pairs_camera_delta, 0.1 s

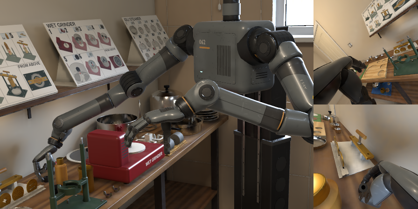R -458 301 1723, 21 97 -13, -96 18 -20, 9, tips 16 26 123, 25 60 125, 6 44 72, -13 40 64. L -25 115 1192, -32 93 18, 94 28 21, 96, tips 17 13 122, 29 -106 123, 6 -107 125, -18 -107 121. Base. Camera 1473, -4 -97 -22

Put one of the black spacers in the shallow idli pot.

R: position x=+0 y=+0 z=+0 grip=-9 thumb thumb_x=+1 thumb_y=+5 thumb_z=-1 index index_x=+0 index_y=-3 index_z=-1 middle middle_x=+0 middle_y=+0 middle_z=-3 ring ring_x=+0 ring_y=+0 ring_z=-3 | L: position x=+0 y=+0 z=+0 thumb thumb_x=+0 thumb_y=+0 thumb_z=+0 middle middle_x=+0 middle_y=+0 middle_z=+0 | base forward=+0 left=+0 turn_left=+0.0
